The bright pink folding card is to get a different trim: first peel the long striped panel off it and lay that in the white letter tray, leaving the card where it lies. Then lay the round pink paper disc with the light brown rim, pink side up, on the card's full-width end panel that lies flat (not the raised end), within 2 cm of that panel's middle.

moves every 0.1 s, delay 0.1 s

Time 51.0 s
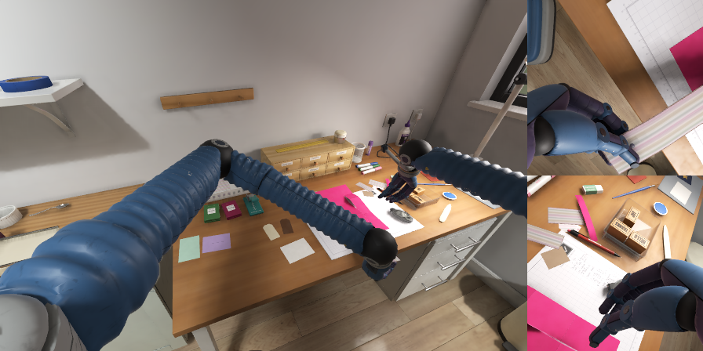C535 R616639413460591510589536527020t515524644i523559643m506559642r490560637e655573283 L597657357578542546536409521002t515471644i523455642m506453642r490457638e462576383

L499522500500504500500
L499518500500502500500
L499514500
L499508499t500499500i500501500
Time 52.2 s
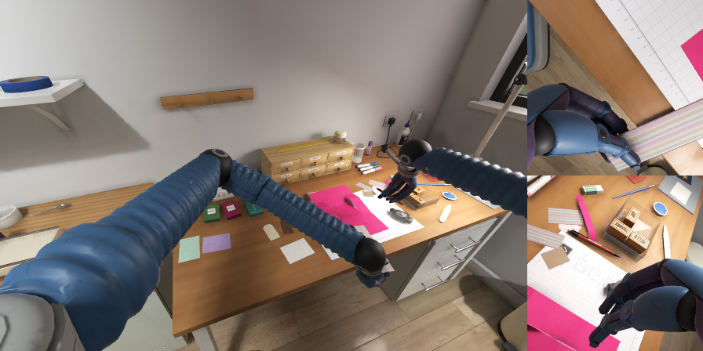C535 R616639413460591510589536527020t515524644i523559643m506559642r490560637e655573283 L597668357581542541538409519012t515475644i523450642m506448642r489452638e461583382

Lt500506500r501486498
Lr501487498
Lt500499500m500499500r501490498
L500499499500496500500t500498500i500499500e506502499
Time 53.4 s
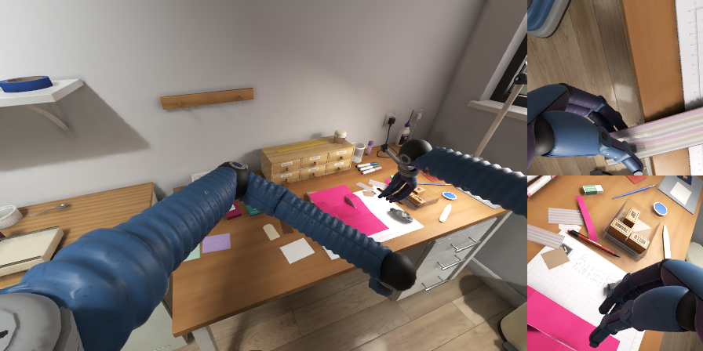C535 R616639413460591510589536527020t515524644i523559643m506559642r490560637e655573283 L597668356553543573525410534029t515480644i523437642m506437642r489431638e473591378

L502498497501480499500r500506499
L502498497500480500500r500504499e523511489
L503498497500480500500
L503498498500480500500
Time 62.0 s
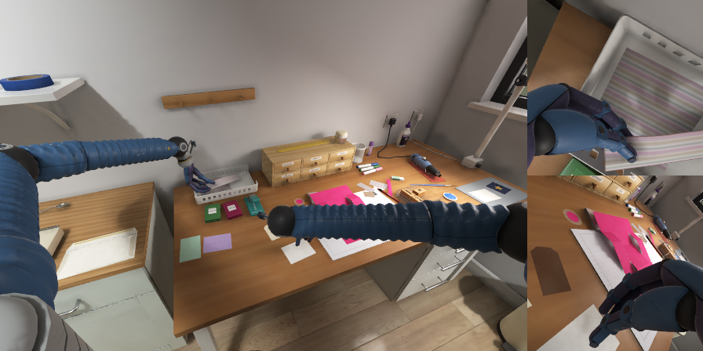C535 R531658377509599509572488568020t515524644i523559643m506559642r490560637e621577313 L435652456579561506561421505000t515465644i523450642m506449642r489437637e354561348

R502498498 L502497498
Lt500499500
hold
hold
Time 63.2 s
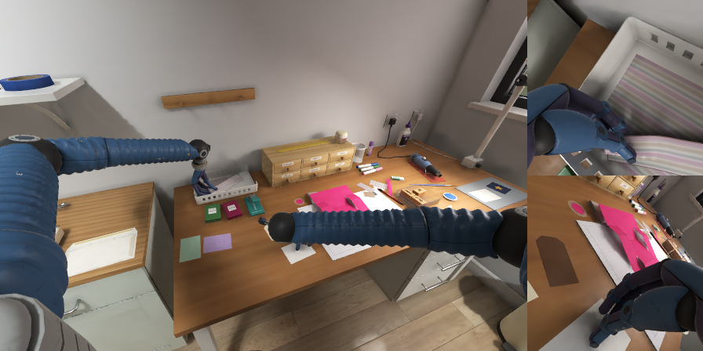C535 R531665377509599509572488568020t514524644i523559643m506559642r490560637e621580312 L436661456549586512586450507002t514466644i523450642m506449642r489437637e363559356

R496502497 L509501499502498517500t500501500i500499500r500498500
R492502495t501499500 L509500499503498518500t500504501i500497500m500497500r500497500
R489502495t501497500 L508499499503499517500t500509501i500493500m500494499r500494500
R487502494t501496500 L507500498503499517500t501509501m500494499r500495500
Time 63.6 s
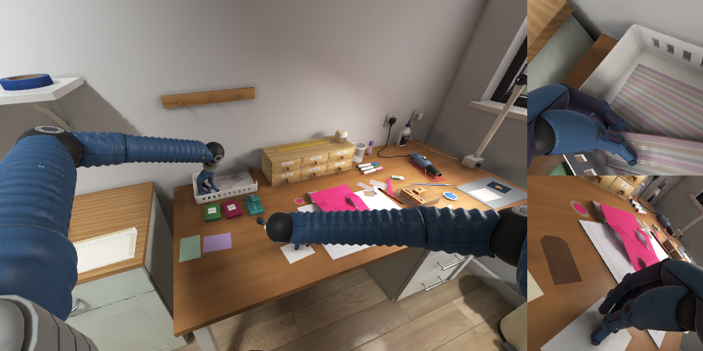C535 R529664377508599509572488568017t514527644i523559643m506559642r490560637e619580313 L438662456526595516596473508009t514469644i523447642m506444643r489434637e371557363

R488502494t501495500 L505499498502499515500t501507500i500497500m500495499r500498500
R489502494 L504500499500500514500r500501500
R493502496t501495500 L504500499499500513500m500503501r500503500
R497501497t501495500 L504500499499500512500t500498500i500502499m500500501r500506500
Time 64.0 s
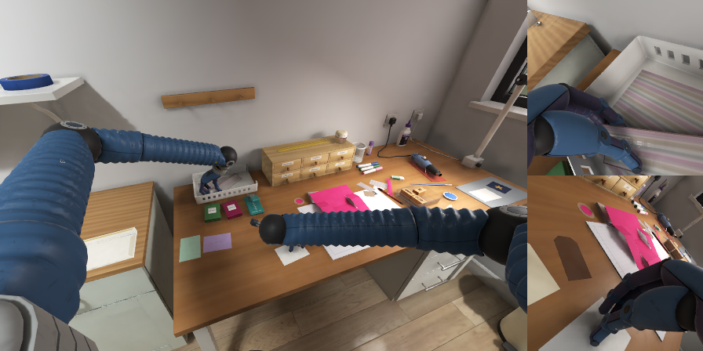C535 R524664375508599509572488568018t515526644i523559643m506559642r490560637e616581315 L439663456505598518599494508023t515478644i523442643m506438641r489431637e381556369

R500498498 L503500499499500509500r500508500
R500494498t501495500e498502500 L502501499499500507500m500499500r500507500
R500487499t500496500e498498501 L499500499500500504500t500503500i500495501m500495500r500499501
R502481498500501500500t500497500i500502499m500502500r500502500e502495500 L498500498t500513500i501485501m500488500r501493501
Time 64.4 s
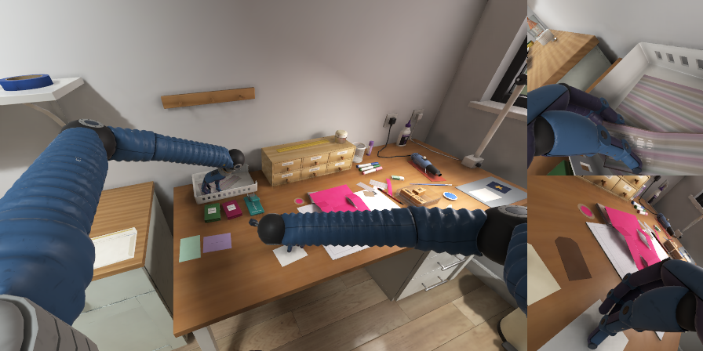C535 R524663375508599508572488568023t516522644i523559643m506559642r490560637e615581315 L439663456493598517599506508022t515477644i523443642m506438642r489438637e388557373

R511483494499506504500t499498500i500504499m500504500r500504500 L496501498t500519499i500479500m500483500r501486500
R521489490498512508500t499499500i500503500 L496500498500500499500t500519498i499484499r500486500
R528493489497515510500e527502484 L496501498t499516498r499485500
R528493489497515511500e526491486 L497501498500500499500t499510498r500493500
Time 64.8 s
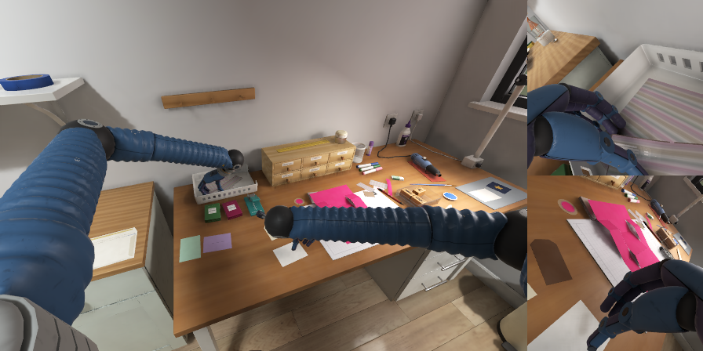C535 R529658372502600506580495560028t515519644i523563642m506563642r490563637e621581312 L438663456493598517599506508059t516496643i523421642m506421642r490425638e388556372

R527492489497515511500e525484487 L496500498
R527493488497515511500e524486486 L496500498t499503499
R527492488497515511500e526494482 L496499498499500499500
R527492488496515511500 L496500498t500498501
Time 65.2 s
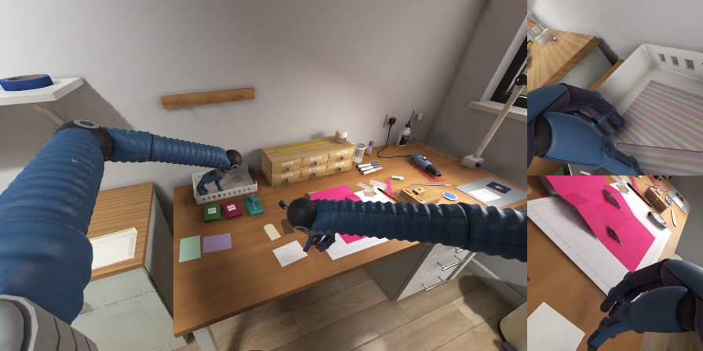C535 R540655368487599503591511540028t515519644i523563642m506563642r490564637e633576305 L436664456494598517600505508067t515503642i523420642m506421642r490419638e386556372

R527493487496515511500 L495499498t500497501
R528494487497515510500 L496499498t500496501i500501500
R528494487497515510500 L496500498
R527494487496515511500 L497500498501500499500
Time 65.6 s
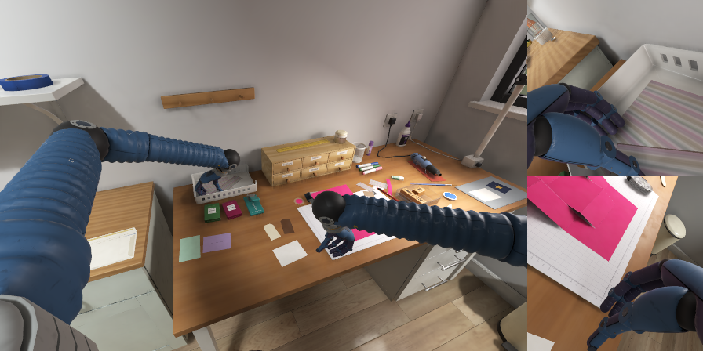C535 R550653363472596503595527519028t515519644i523563642m506563642r490564637e645578294 L434663456495598517600504508066t515502642i523421642m506421642r490419638e384556371

R527494488496515511500 L496499498
R527494488497515511500
R527495488497515510500 L498495499
R527497488497515510500 L499489499
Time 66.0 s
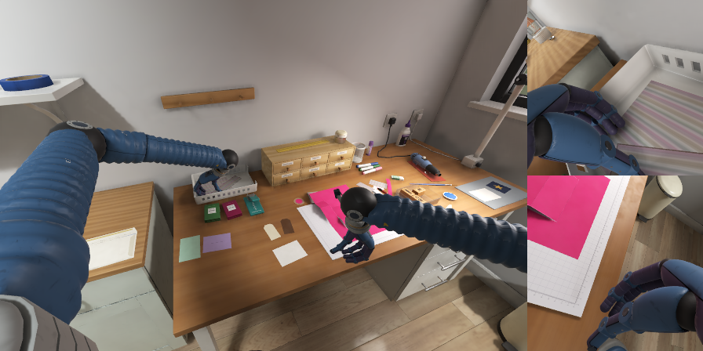C535 R561650358458590507591542496028t515519644i523563642m506563642r490564637e656582281 L433663456495598517600503508065t515501643i523421642m506421642r490419638e382556370

R525499488500515510500 L499479499500501496500t500498500
R524500488503516509500 L499471499500502492500t500499500e485488491
R522501489505516508500 L497462499501502489500i500499500
R520503490506515507500 L498461498501502488500t500499500
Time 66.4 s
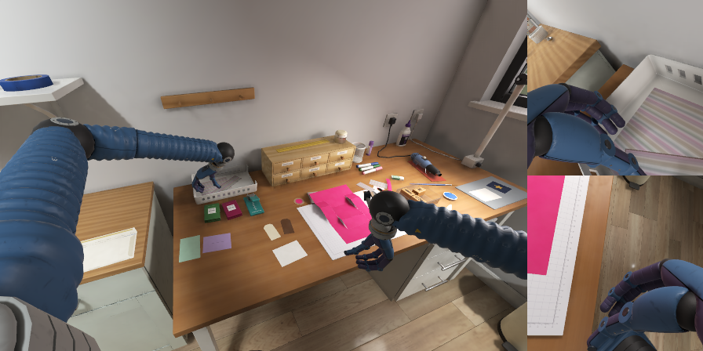C535 R570650354449584519581554477028t515519644i523563642m506563642r490564637e665586266 L433655456503598517600496507063t515499643i523421642m506421642r490419638e378554367

R512502494504509505500 L498475498501501492500
R505500498 L500490499
L501498500500500499500
R500500499500500500500 L501499500
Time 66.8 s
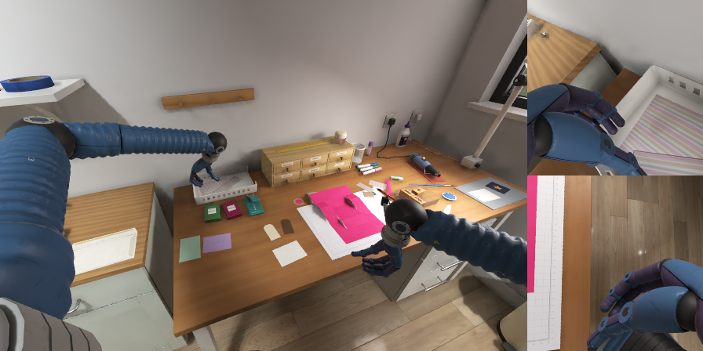C535 R574651353447580528574560471028t515519644i523563642m506563642r490564637e669589258 L433647456512597518599486505062t515497643i523420642m506421642r490419638e370551363

hold
R502498497501501500500 L503495498t499498500i500501500m500502500r500502500
R509501495503506503500 L516487495500501499500t499495501i500505501m500505500r500505500
R517504493505512506500 L530479493500503498500t500492501i500508501m500509500r500508500
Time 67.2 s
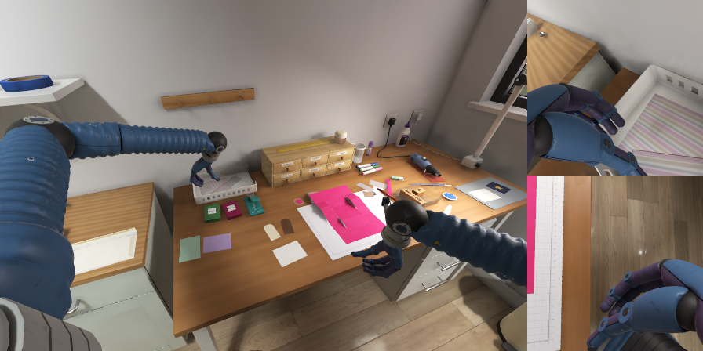C535 R575651353447579530574561470028t515519644i523563642m506563642r490564637e670589257 L434646456513597518599486505060t515496643i523421642m506422642r490420638e370551363

R521505491507516508500 L540473491500503498500t500490501i500510500m500510500r500510500
R522505491507516508500 L543471490500503498500t500489501i500510500m500510500r500511500
R520506490507516508500 L545473490500503497500t500489500i500510500m500510500r500511500e521490512
R520506491507516507500 L544477491500504497500t500491500i500505500m500505500r500505500
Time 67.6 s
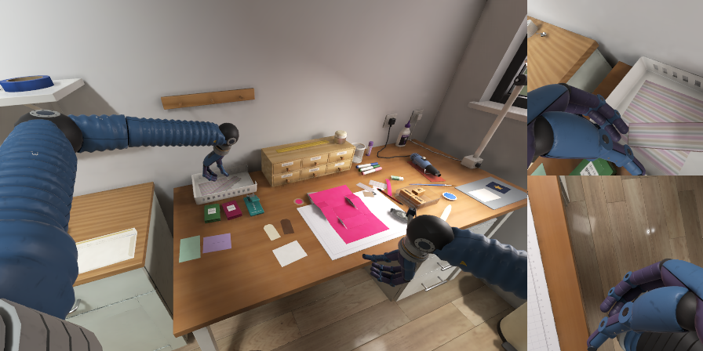C535 R583654351447570548559571461028t515519644i523563642m506563642r490564637e674592243 L451636452517597518598483501034t515483645i523434643m506435642r490434638e374548366

R519506491507516507500 L542484491500509499500t500497500i500506500m500505500r500505500
R519505492507516508500 L538490491501513502500i500502500m500501500
R520506491507516508500 L535496492502516504500t500499500i500502499m500501499
R520506491507516508500 L534500492502518505500t500499500i500501500m500501500
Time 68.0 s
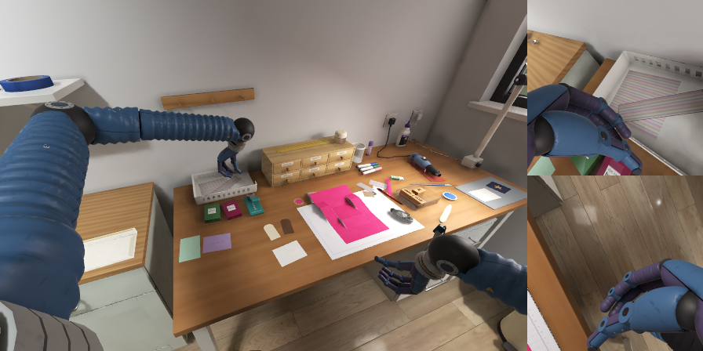C535 R592656349454559567541581457028t515519644i523563642m506563642r490564637e677596228 L468630449519597516598483487023t515478645i523440643m506440642r490440638e381545370

R519506491507516508500 L534503492502519505500i500502500m500501500e523495511
R519506492507515508500 L533504492502518505500
R518505492506514507500 L533505491503518505500i501500500
R515504493505513506500e501501480 L533505492503518504500t500499500i500499500
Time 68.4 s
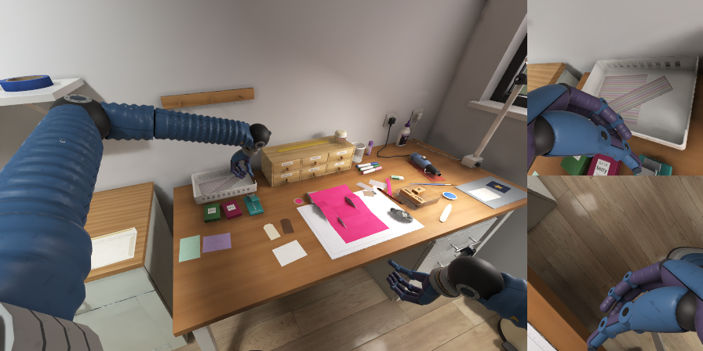C535 R600658346465547581521588458028t515519644i523563642m506563642r490564637e678598215 L481632446516598514592491461021t515477645i523442642m506441642r490440638e389542374

R508502495503508504500 L533506492502519505500
R503500498502503501500 L533506492502519505500
L533506492502518505500
L534505492502518504500
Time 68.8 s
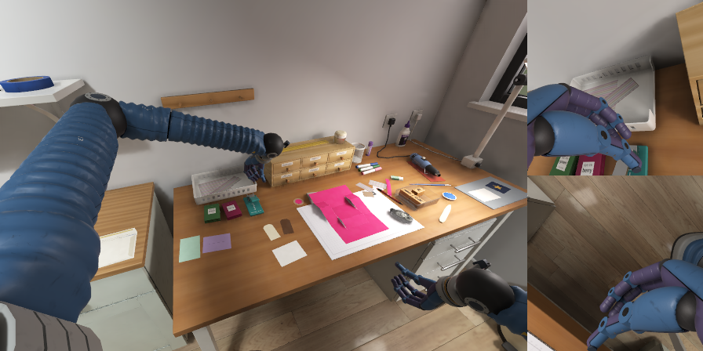C534 R604660345471542586513591461028t515519644i523563642m506563642r490564637e679598209 L495636443512598513578499437021t515476645i523441642m506441642r490440638e398542378

L533504492503518504500
L533505492503518505500
L532506492502518505500e525497507
L532507493502519505500
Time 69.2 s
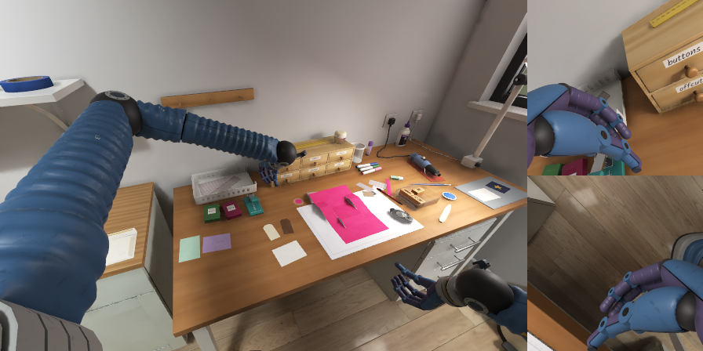C535 R604660345471542586513591461028t515519644i523563642m506563642r490564637e678598209 L510639440508599514558507419021t515476645i523441642m506441642r490440638e407542381

L531509496502519504500
L530513499502518504500
L531521504502517502500
L533527508501516500500
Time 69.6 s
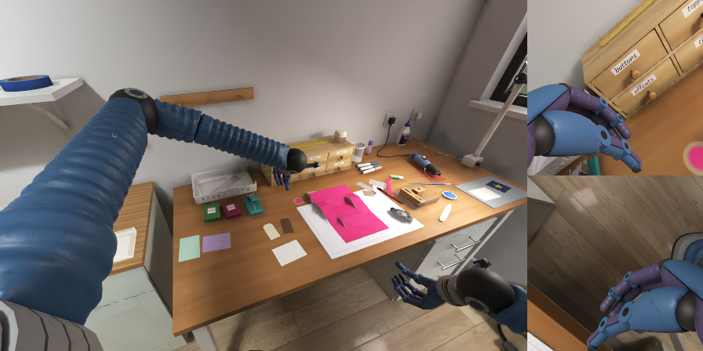C535 R603659345471542586513591461028t515519644i523563642m506563642r490564637e678598209 L523643439505599514534512407021t515476645i523441642m506441642r490440638e417541383

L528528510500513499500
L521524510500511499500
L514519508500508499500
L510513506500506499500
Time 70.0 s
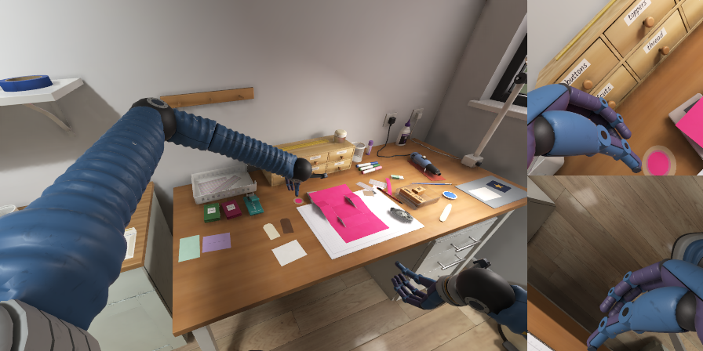C535 R603659345471542586513591460028t515519644i523563642m506563642r490564637e678598208 L534655443508599513515512402021t515476645i523441642m506441642r490440638e426547385

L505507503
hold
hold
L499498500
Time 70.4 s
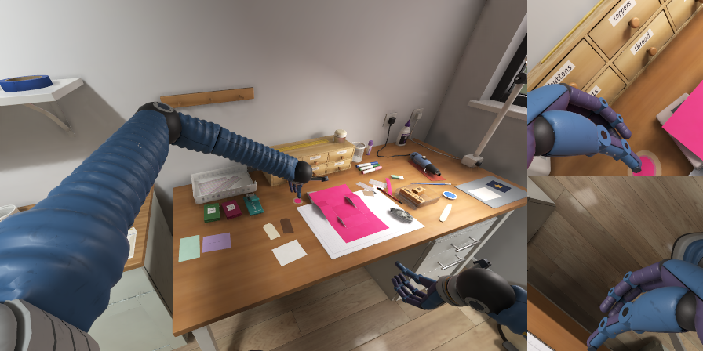C535 R603659345471542586513591461028t515519644i523563642m506563642r490564637e678598208 L536658444509599513512512401021t515476645i523441642m506441642r490440638e428550386

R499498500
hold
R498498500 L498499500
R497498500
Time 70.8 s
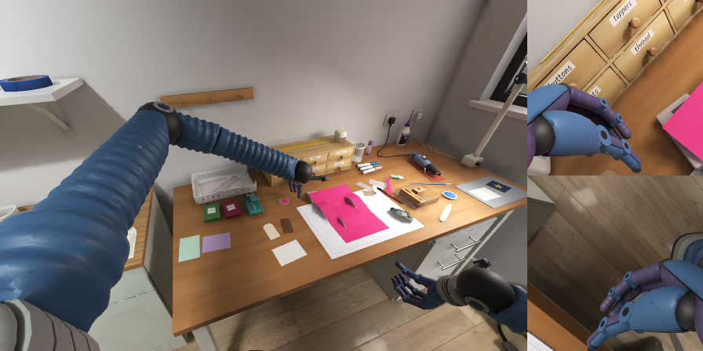C535 R603659345471542586513591461028t515519644i523563642m506563642r490564637e678598209 L536658444509599513512512401021t515476645i523441642m506441642r490440638e428550386

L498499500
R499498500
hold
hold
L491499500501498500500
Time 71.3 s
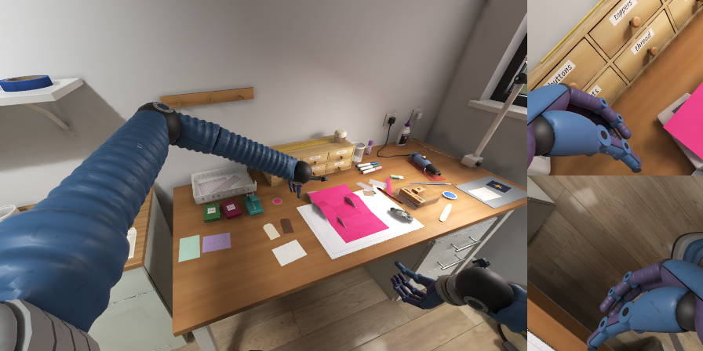C535 R603659346471542586513591461028t515519644i523563642m506563642r490564637e678598209 L536658445509599513512512401021t515476645i523441642m506441642r490440638e428550386

L482499500501495500500e494499499
L472500500500491500500
L467500500500489500500
L463502500500488500500
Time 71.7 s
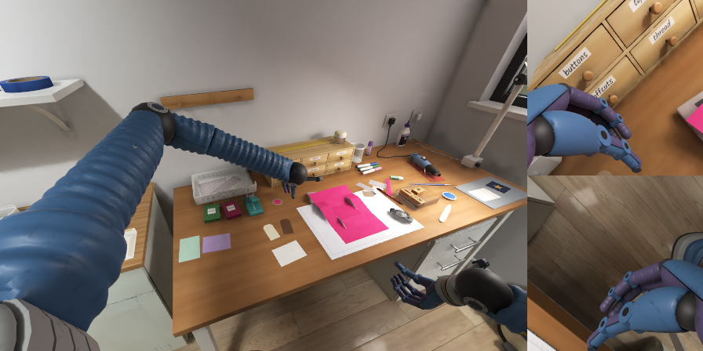C534 R603660346471542586513591461028t515519644i523563642m506563642r490564637e678599209 L528659445507599514521512403021t515476645i523441642m506441642r490440638e424550385

L463501501500488500500
R499498500 L467500501500490500500
L474501500500492500500
L483504499500494500500
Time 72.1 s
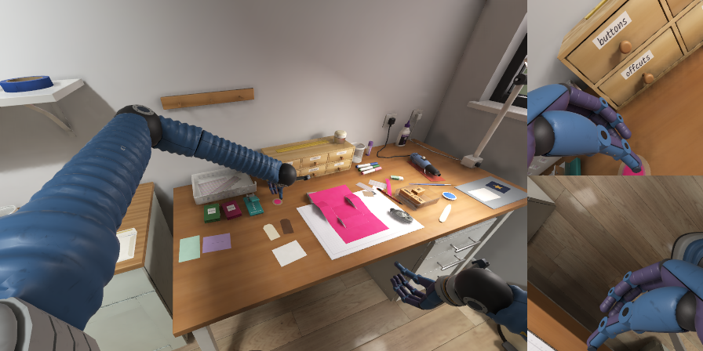C535 R603660346471542586513591461028t515519644i523563642m506563642r490564637e678599209 L514660446505599515536512408021t515476645i523441642m506441642r490440638e416551384

L491507499
L496508500
L499507500
hold
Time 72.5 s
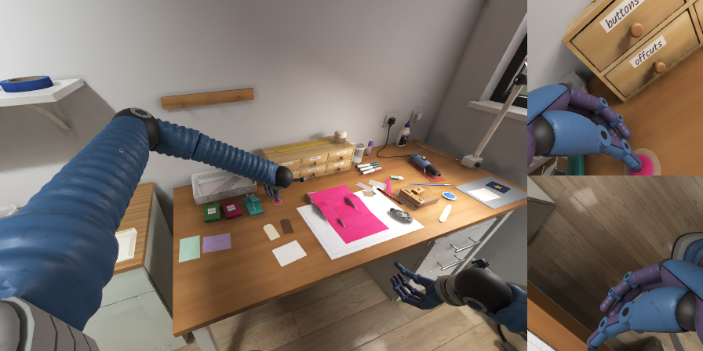C535 R603660346471542586513591461028t515519644i523563642m506563642r490564637e678599209 L510664446505599515540512409021t515476645i523441642m506441642r490440638e414553383

hold
hold
L507501491500504500500
L516500483500509500500e509498502
L525500475501514500500
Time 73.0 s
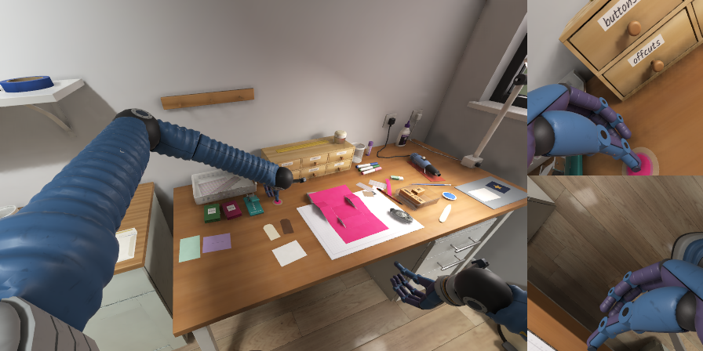C534 R603660346471542586513591461028t515519644i523563642m506563642r490564637e678599209 L511664445505599515538512408019t515475645i523441642m506441642r490440638e414553383

L529500470501516500500
L529501465500515500500t500502499
L527501462500513500500
L523501458500508500500t500503500
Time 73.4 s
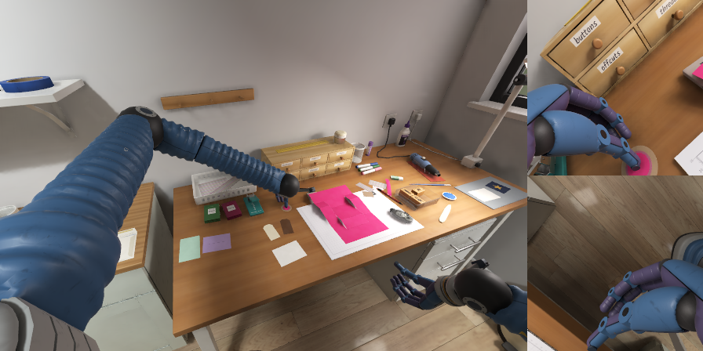C534 R603660346471542586513591461028t515519644i523563642m506563642r490564637e678599209 L523664433508599515518513403018t515474644i523441642m506441642r490440638e417552384

L518500456t500505500e515502503
L516500454499501500500e516503503
L515501454t500505500e518505503
L515501454t500505500e521506503
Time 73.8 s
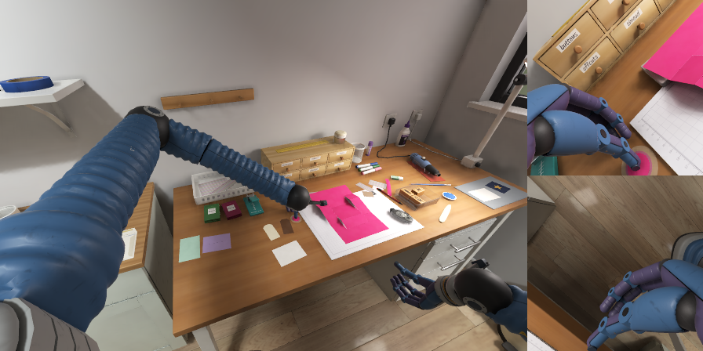C534 R603660346471542586513591461028t515519644i523563642m506563642r490564637e678599209 L531664416509599514512513402019t515474644i523441642m506441642r490440638e422552385

L514501454e523506503
L515501454e525508503
L514501454e524508503
L514501454t500505499
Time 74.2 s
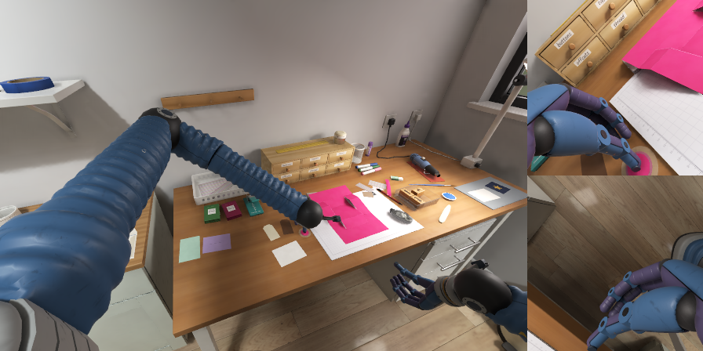C534 R603660346471542586513591461028t515519644i523563642m506563642r490564637e678599209 L537664398509599514512513401019t515475644i523441642m506441642r490440638e430554386

L514501454
L515501454
L514501454
L513501456
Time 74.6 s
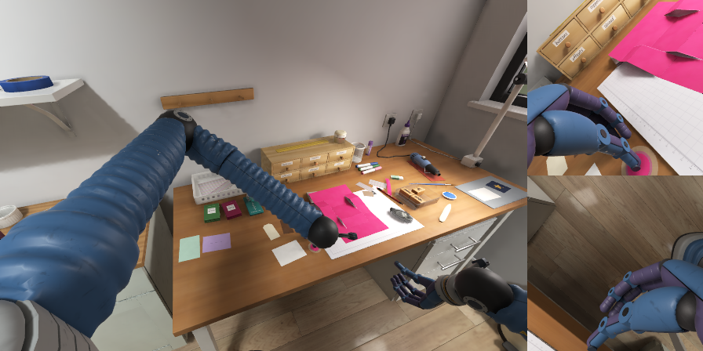C535 R603659346471542586513591461028t515519644i523563642m506563642r490564637e678599209 L544664379509599514511513401019t515475644i523441642m506441642r490440638e440556387

L512501460t500506500
L510501466
L507501474t500507499
L505501480
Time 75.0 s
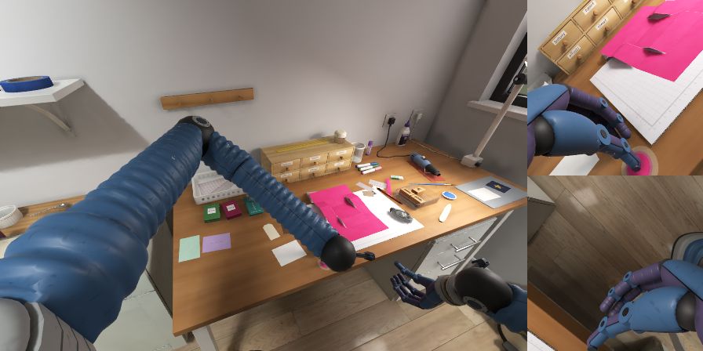C534 R603660346471542586513591461028t515519644i523563642m506563642r490564637e678599210 L549664363509599514511513401020t515476644i523441642m506441642r490440638e451560387

L503501485t499505499
L501501491
hold
hold
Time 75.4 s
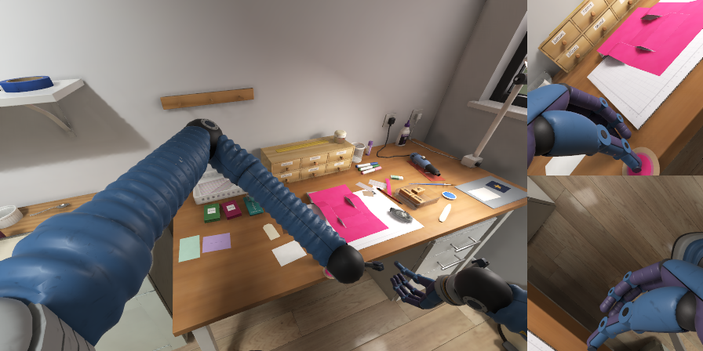C534 R603659346471542586513591461028t515519644i523563642m506563642r490564637e678599210 L551664357509599513511512401021t515477644i523441642m506441642r490440638e455562386

hold
L499498500
L499493500t499504499
L497480505
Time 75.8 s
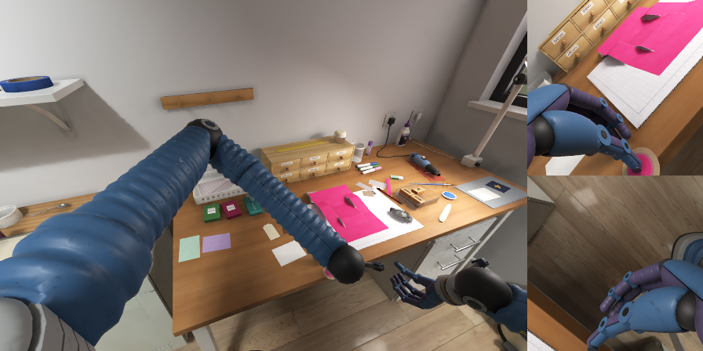C534 R603659346471542586513591461028t515519644i523563642m506563642r490564637e678599210 L551664357509599513511512401021t515477644i523441642m506441642r490440638e455562386

L494466512t500501500
L485461518t500499500
R496499499 L477464522500499500500t500501500i500498500m500498500r500497500
R482503495 L469470525500498500500t500505500i500494500m500494500r500494500e457475499
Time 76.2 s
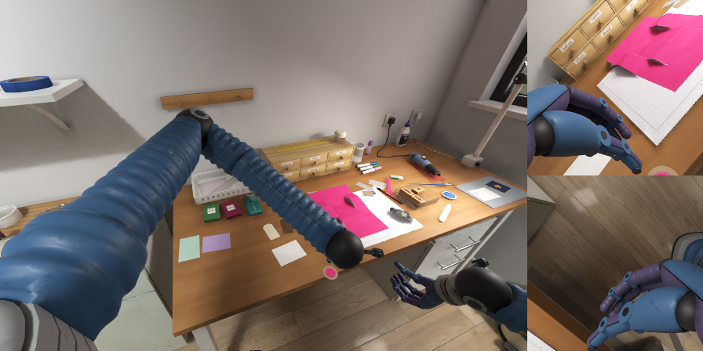C534 R603659346471542586513591461028t515519644i523563642m506563642r490564637e678599210 L548653361509599513511512401022t515478644i523441642m506441642r490440638e448554387

R466506490 L464475526500497500500t500508500i500491500m500491500r500491500e453480497
R456508487 L462479527500497500500t500510500i500490500m500490500r500490500e451482495
R452510487499500500500 L462480527500497500500t500511499i500490500m500490500r500490500
R451510487 L463479528t500511499i500490500m500490500r500490500
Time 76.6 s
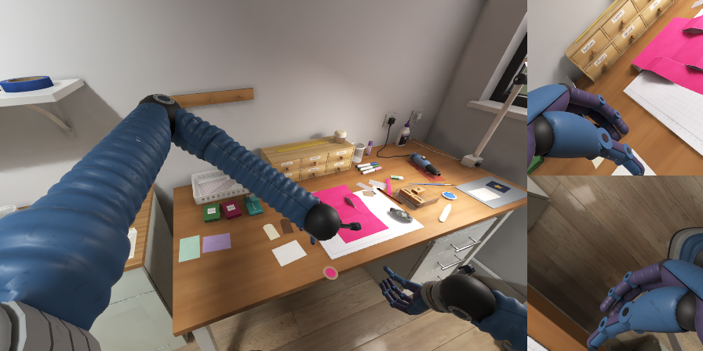C535 R591662343471542586513591461028t515519644i523563642m506563642r490564637e676604213 L534642372508599513515512402039t515485644i523431642m506431642r490431638e428545386

R451510488 L462481527500498500500m500493500
R451508493e483527527 L462480527500497500500
R452505500e481526532 L462479527501497500500
R460503507e480523533 L463480526501497500500
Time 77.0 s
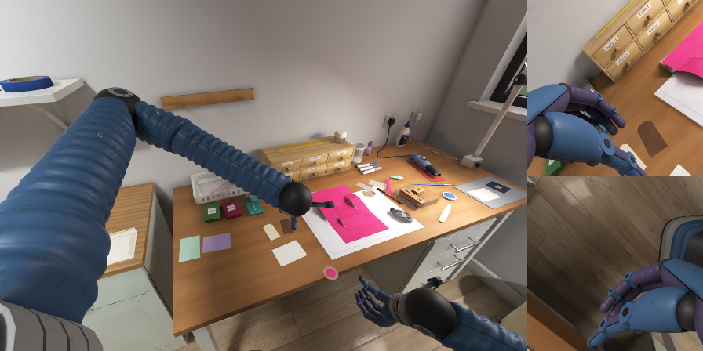C534 R571667338471542586513591460028t515519644i523563642m506563642r490564637e670615222 L519634384508599514518512402060t515496643i523421642m506421642r490421638e407539380

R468501511e482518529 L465481525500498500500
R477499511 L469484522500498501500
R483498509 L475485518500498501500
R491499504 L482489512
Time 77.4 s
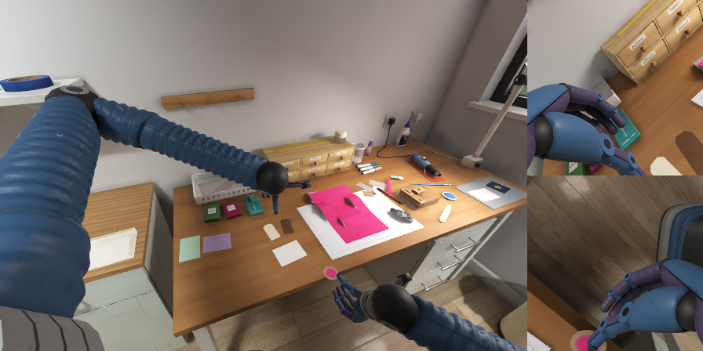C535 R557668342471542586514591460028t515519644i523563642m506563642r490564637e663623234 L504627395508599514522512403060t515496643i523421642m506421642r490421638e389537373

L487491509501499500500
L493494504
hold
L500498499500500500500
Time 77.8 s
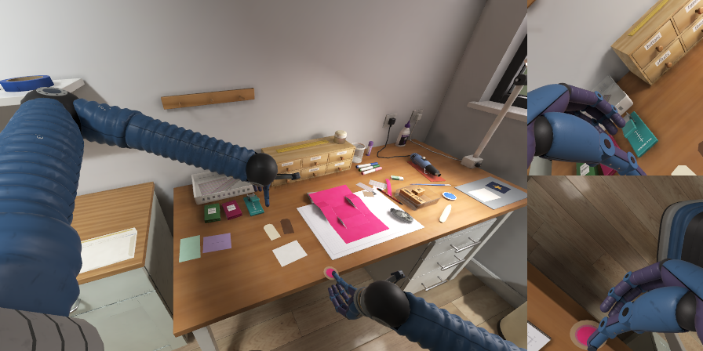C535 R555668343471543586514591460028t515519644i523563642m506563642r490564637e661625236 L498624400507599515523513404060t515496643i523421642m506421642r490421638e382537369

hold
R500498499
hold
L502498498
R501498498 L503498497
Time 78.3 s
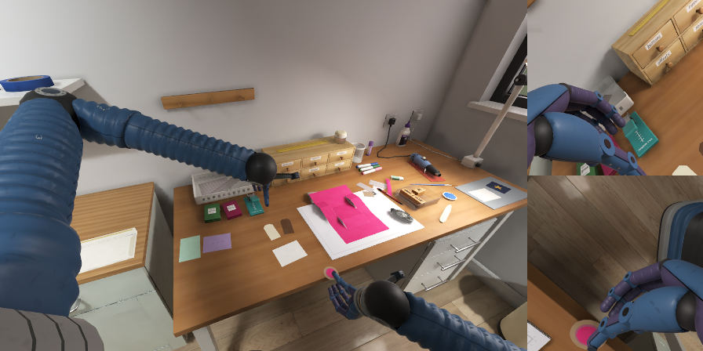C535 R555668343471543586514591460028t515519644i523563642m506563642r490564637e661625236 L498624400507599515523513403060t515496643i523421642m506421642r490421638e382537369

hold
R501499498
hold
hold
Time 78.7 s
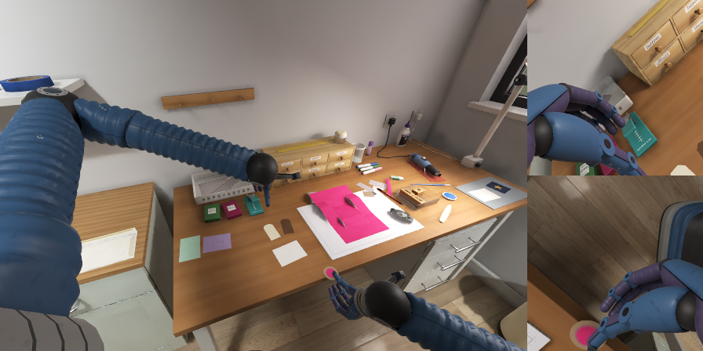C535 R555668343471543586514591460028t515519644i523563642m506563642r490564637e661625236 L499624400507599515523513403060t515496643i523421642m506421642r490421638e382537369

R499498502
R499498506
R498499507
R498499506
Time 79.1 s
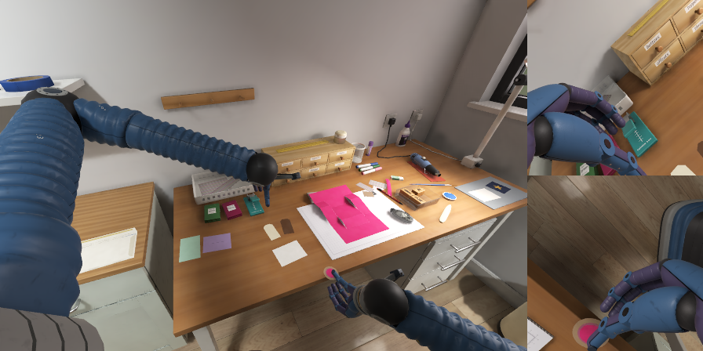C535 R555668345471543586514591460028t515519644i523563642m506563642r490564637e661625237 L499624400507599515523513403060t515496643i523421642m506421642r490421638e382537369

R499498503
R500498501
hold
Rt500504500i500496500m500497500r500497500
Rt500505500i500495500m500495500r500495500
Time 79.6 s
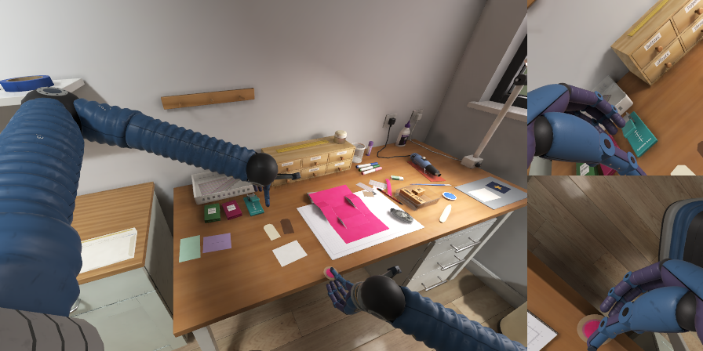C535 R554668347471543586514591460028t515519644i523563642m506563642r490564637e660625239 L499624399507599515523513404060t515496643i523421642m506421642r490421638e382537369

Rt500505500i500495500m500495500r500495500
Rt500505500i500495500m500495500r500495500
Rt500505500i500495500m500495500r500495500
Rt500504500i500495500m500495500r500495500
